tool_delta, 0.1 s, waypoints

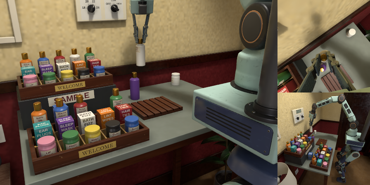R 5 120 1106, -4 95 30, 99 0 14, 21. Base. Camera 1192, -1 33 94, 100 2 0

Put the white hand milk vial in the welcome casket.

R358407423524500424496 B500500500
